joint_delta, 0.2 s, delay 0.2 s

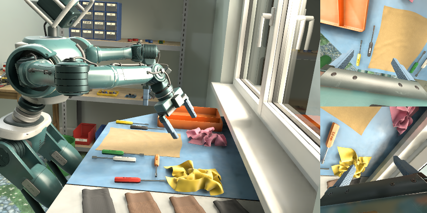R joints 100 49 -100 105 70 -63 -80, 568 -196 885, 55 10 -83, 49 76 42, 110. L joints 93 34 -83 110 95 -98 77, 405 99 888, 0 0 -100, 0 -100 0, 110. Torso joints 265. Base. Camera 541 -1229 1242, -6 96 -28, 100 7 6

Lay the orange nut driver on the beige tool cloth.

R480516556445654310680500 L502500502499502498500500 T498 B500500500
